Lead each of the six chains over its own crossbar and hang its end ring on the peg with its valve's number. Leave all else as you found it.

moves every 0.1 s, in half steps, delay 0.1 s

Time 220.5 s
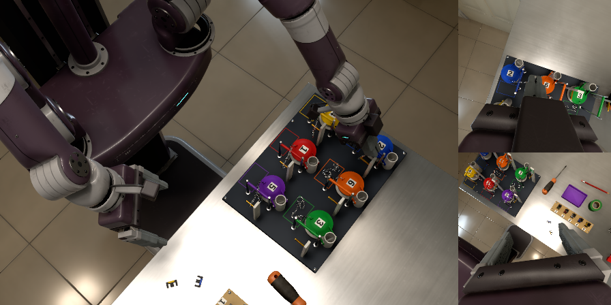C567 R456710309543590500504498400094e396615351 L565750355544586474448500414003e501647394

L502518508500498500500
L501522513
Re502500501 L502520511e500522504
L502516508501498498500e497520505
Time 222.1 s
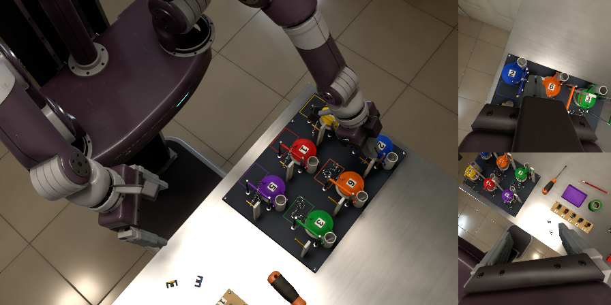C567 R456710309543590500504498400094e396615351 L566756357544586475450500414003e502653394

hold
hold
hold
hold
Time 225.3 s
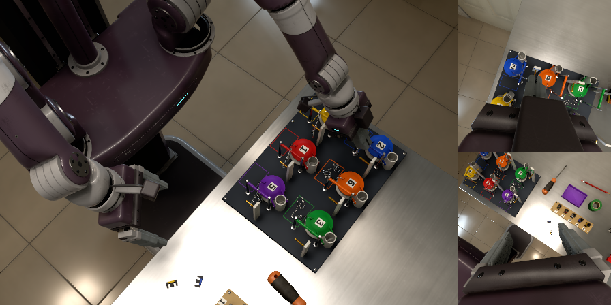C567 R456710309543590500504498400094e396615351 L560748359544586474449500414003e496646397

hold
hold
hold
L500498500
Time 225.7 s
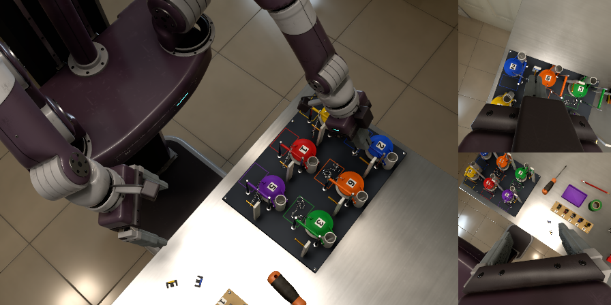C567 R456710309543590500504498400094e396615351 L560748359544586474449500414003e496646397

L501498498
L505498496
L506498494
L506500494
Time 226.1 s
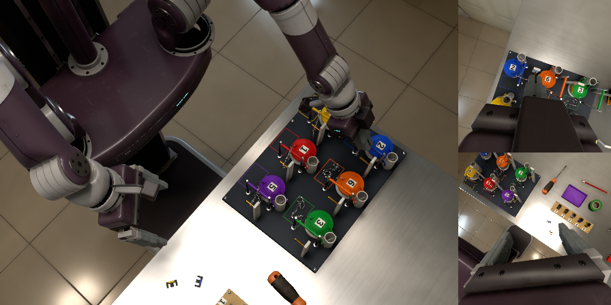C567 R456710309543590500504498400094e396615351 L561748358544586474449500414003e496646397

L505500496500502500500
L503498495
L502498497
hold
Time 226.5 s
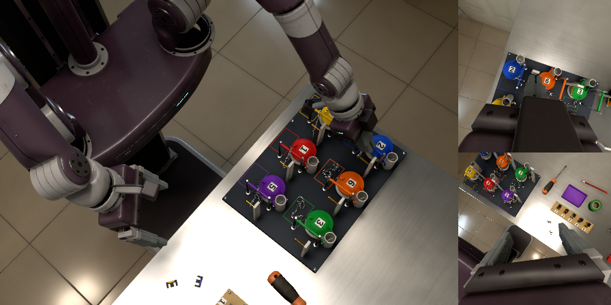C567 R456710309543590500504498400094e396615351 L562748357544586474448500415003e498646395

L501498498
L502498497
L503498495
L506500494
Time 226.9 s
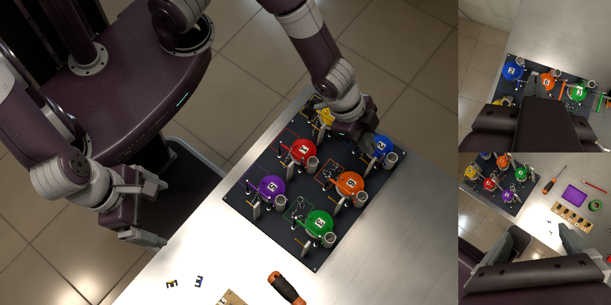C567 R456710309543590500504498400094e396615351 L563748356544586474448500415003e499646395

L507502493
L509500494
L508502495
L504506500
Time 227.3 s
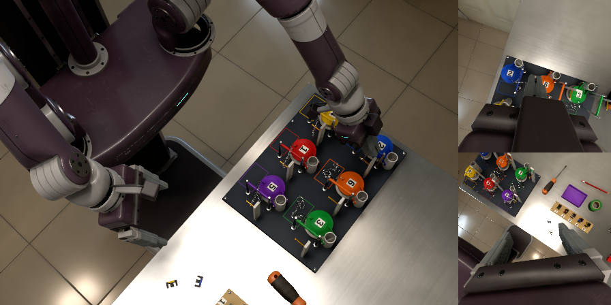C567 R456710309543590500504498400094e396615351 L565749354544586474448500415003e500647394

L502512504
L501520510500498500500
L501526513
L502524511498498499500
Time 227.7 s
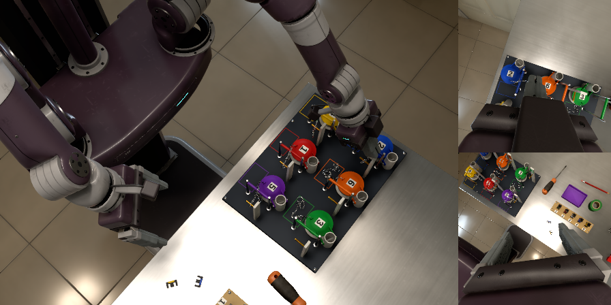C567 R456710309543590500504498400094e396615351 L566752355544586474449500414003e502649394

L501518510498498499500
L500508507500498500500
hold
hold
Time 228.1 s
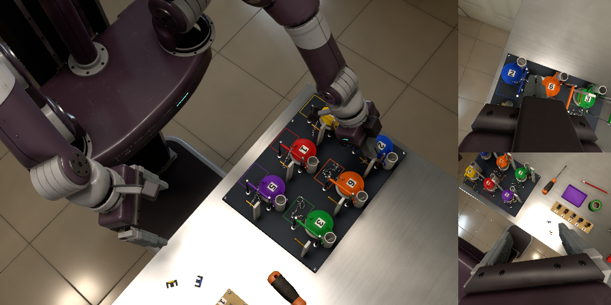C567 R457710309543590500504498400094e396615351 L566756357544586474450500414003e503652394

hold
hold
hold
hold
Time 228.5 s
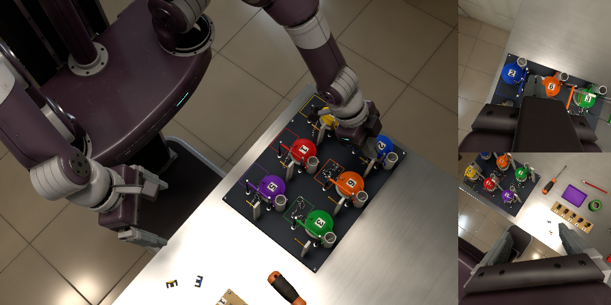C567 R456710309543590500504498400094e396615351 L566756357544586474450500414003e503652394

hold
hold
hold
hold
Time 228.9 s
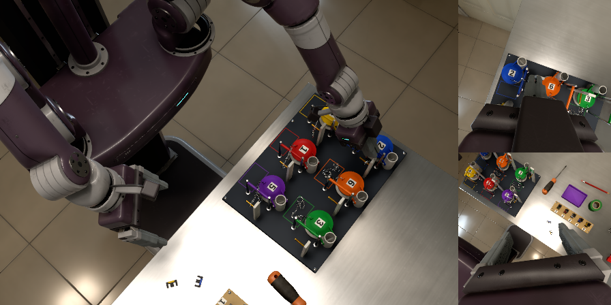C567 R456710309543590500504498400094e396615351 L566756357544586474450500414003e503652394

hold
hold
hold
hold
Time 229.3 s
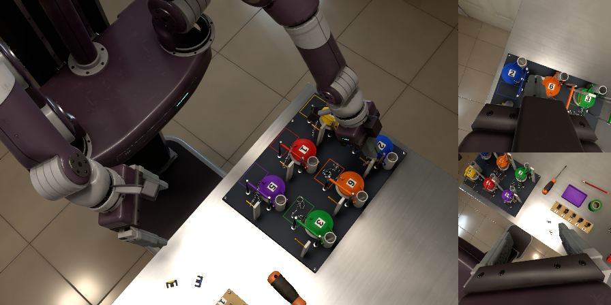C567 R456710309543590500504498400094e396615351 L566756357544586474450500414003e503652394

hold
hold
L498498499500500500511
hold
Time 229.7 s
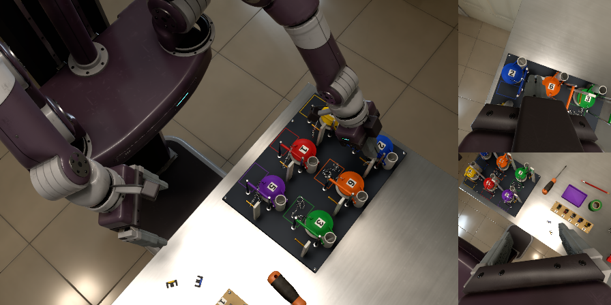C567 R456710309543590500504498400094e396615351 L566756357544586474450500414003e503652394

hold
hold
hold
hold
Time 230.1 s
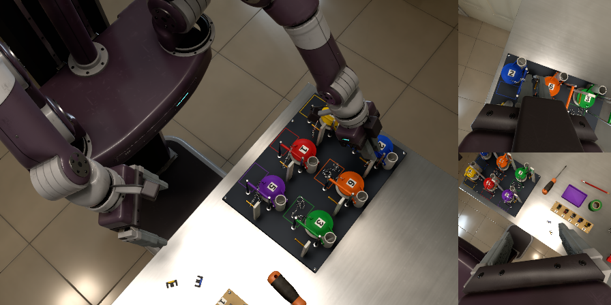C567 R456710309543590500504498400094e396615351 L566756357544586474450500414014e503652394

L497496505
L494492506
L490486508
L486484507503500502500
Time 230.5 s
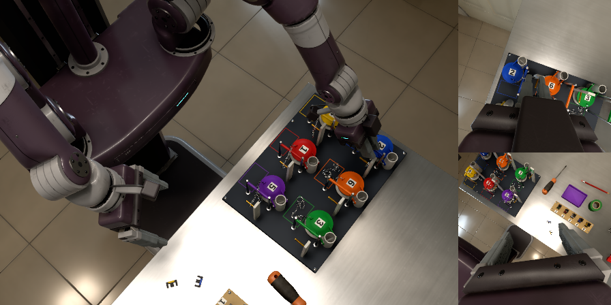C567 R457710309543590500504498400094e396615351 L565755357544586474450500414014e502652394

Re498500499 L477494502506502509500e502484494
Re499500502 L472510496509506515500e517484480
L468524491513510520500e522498476
L464532486515512524500e519512474
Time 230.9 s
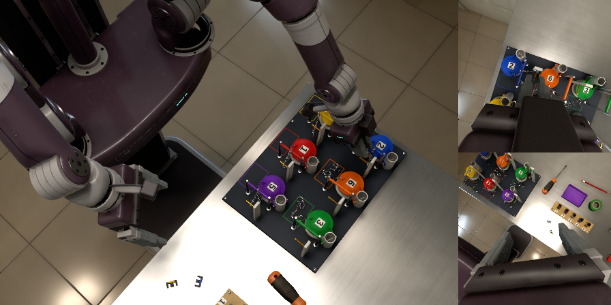C567 R456710309543590500504498400094e396615351 L561755358537590478447501415014e503648393

L461532487517510525500e516518472
L460534489518510524500e516522472
L462532490518512524500e516526472
L464530489517512522500e516526472
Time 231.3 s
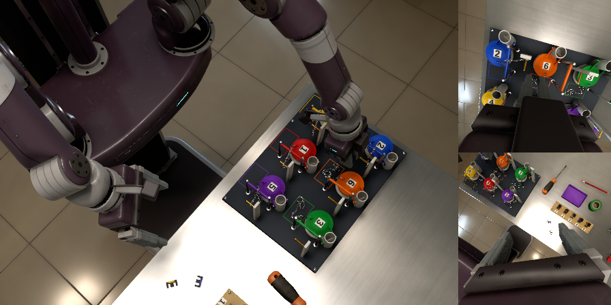C567 R456710309543590500504498400094e397615351 L553763355519597488441502420014e506652387

L472522492511508516500e511522479
L482514495507504512500e509516487
L491506499e504508493
Le503502499
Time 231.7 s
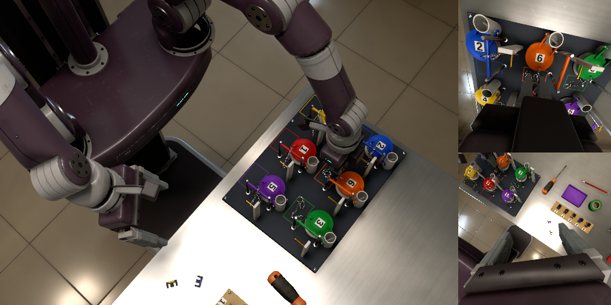C567 R457710309543590500504498400094e397615351 L548767353507600495436501423014e508656383

hold
hold
L499498502501496498500
L501500503504488498500
L501502506505478496500
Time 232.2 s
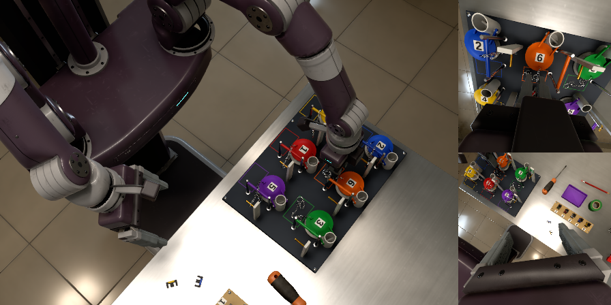C567 R456710309543590500504498400094e397615351 L548767353508600495437501422014e509656382

L501504506505470496500
L503504507504466493500
L502504508505464492500
L502504508506462490500
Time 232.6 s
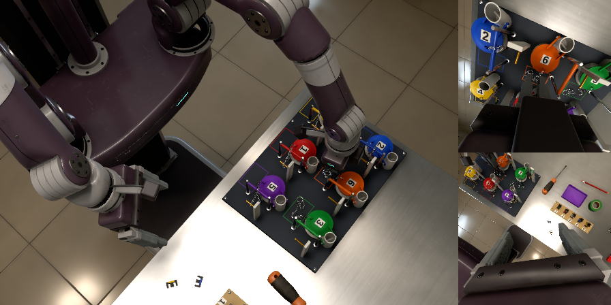C567 R456710309543590500504498400094e397615351 L549768354511599501454506411014e508657381

L501504510506462490500
L501504510505462489500
L502504508503464488500
L502504508503464488500
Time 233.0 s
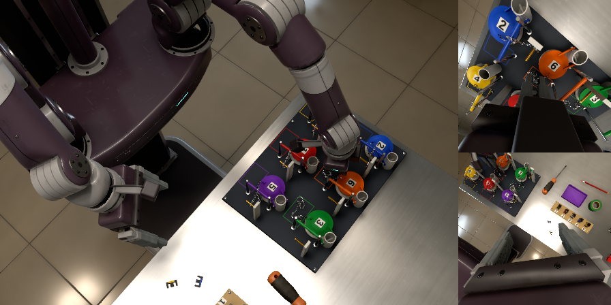C567 R456710309543590500504498400094e397615351 L549770356517598509481512403014e507659379

L500504507501462487500
L499504509501462487500
L499502509500464486500
L499502509501466484500
